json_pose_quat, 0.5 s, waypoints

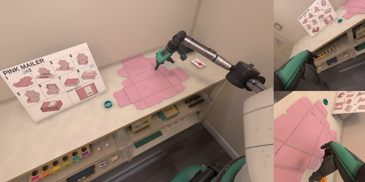R 714 -254 77, 16 -38 -91, 39 87 -30, 72, tips 15 -12 123, 15 106 124, 6 44 75, -10 40 66, -21 39 60. L 331 496 146, 0 0 -100, -100 0 0, 72, tips 15 12 123, 15 -106 124, 6 -44 75, -10 -40 66, -21 -39 60. Base. Camera 226 261 678, 54 -33 -77, -57 -82 -5
{"right": {"position": [0.714, -0.254, 0.077], "rotation": [0.119, 0.179, 0.960, -0.178], "gripper": 0.072, "thumb": [0.015, -0.012, 0.123], "index": [0.015, 0.106, 0.124], "middle": [0.006, 0.044, 0.075], "ring": [-0.010, 0.040, 0.066], "little": [-0.021, 0.039, 0.060]}, "left": {"position": [0.331, 0.496, 0.146], "rotation": [0.000, 0.707, -0.707, 0.000], "gripper": 0.072, "thumb": [0.015, 0.012, 0.123], "index": [0.015, -0.106, 0.124], "middle": [0.006, -0.044, 0.075], "ring": [-0.010, -0.040, 0.066], "little": [-0.021, -0.039, 0.060]}, "base": [0.000, 0.000, 0.000]}

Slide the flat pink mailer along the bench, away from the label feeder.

{"right": {"position": [0.698, -0.201, 0.091], "rotation": [-0.005, 0.209, 0.978, -0.012], "index": [0.016, 0.106, 0.124]}, "left": {"position": [0.331, 0.496, 0.145], "index": [0.016, -0.106, 0.124], "ring": [-0.010, -0.041, 0.067]}}
